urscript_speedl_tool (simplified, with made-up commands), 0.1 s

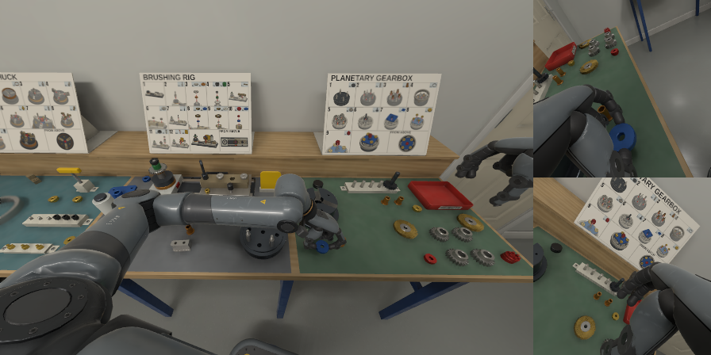R 445 256 263, 0 100 0, 9 0 100, 62, tips 17 7 124, 27 86 125, 6 86 125, -13 40 67. L 161 501 250, 0 98 -22, -99 -4 -15, 19, tips 17 -22 107, 26 -70 109, 6 -44 65, -13 -41 58. Base. Head 15 42. Camera 1400, 0 67 74, 100 0 0

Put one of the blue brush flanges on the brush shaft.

right: speedl(in_tool([0.000, 0.000, 0.000, 0.00, 0.00, 0.00]), a=5)
right: rq_move(89)
right: set_thumb([0.000, 0.000, 0.000])
right: set_index([0.000, 0.000, 0.000])
right: set_middle([0.000, 0.000, 0.000])
right: set_ring([0.000, 0.000, 0.000])
left: speedl(in_tool([0.001, 0.000, -0.009, 0.00, 0.00, 0.00]), a=5)
left: rq_move(245)
left: set_thumb([0.000, 0.000, 0.000])
left: set_index([0.000, 0.000, 0.000])
left: set_middle([0.000, 0.000, 0.000])
left: set_ring([0.000, 0.000, 0.000])
set_base([0.000, 0.000, 0.00])
set_head([0.00, 0.00])
